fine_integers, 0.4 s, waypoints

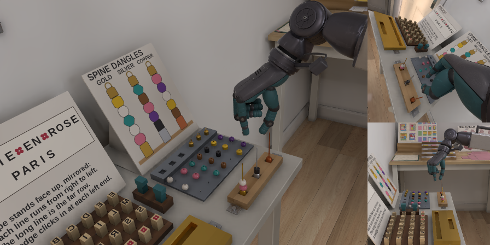R 646 236 911, -6 4 -100, 51 86 1, 5, tips 15 30 122, 16 64 122, 6 36 86, -9 31 78, -18 32 70. Base. Camera 186 635 1300, 76 -39 -51, -51 -85 -11
64565,23604,91084,-8089,-29676,-421,522,1548,2999,12161,1563,6435,12244,613,3607,8602,-851,3141,7777,-1815,3204,6972,0,0,0

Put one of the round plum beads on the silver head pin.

70944,20516,86822,-7491,-29831,375,657,1522,2966,12217,1560,6595,12248,612,3704,8681,-852,3068,7802,-1821,3195,7129,2,-6,-2
